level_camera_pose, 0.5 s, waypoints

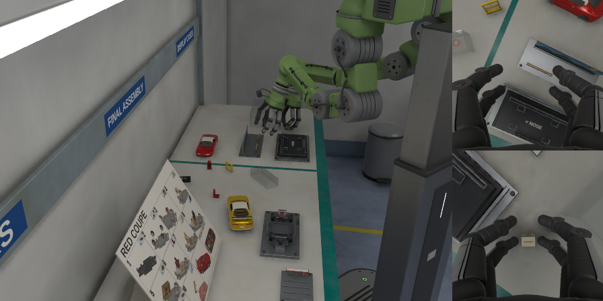R 269 849 1992, -21 97 -16, -59 1 81, 29, tips 18 -22 146, 18 23 147, -18 23 147, -18 -23 146. L 152 754 1754, -36 93 -11, -27 1 96, 72, tips 18 44 147, 18 -44 147, -18 -44 147, -18 44 147. Base. Camera 875, 0 44 90, 100 0 0
R567712748479597484441501581029t500500500i500500500m500500500r500500500 L538688688464593489473501596072t500500500i500500500m500500500r500500500 B500500500

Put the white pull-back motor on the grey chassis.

R567712748479597484441501581009t500506500i500494500m500494500r500505500 L538688688464593489473501596073t500501500
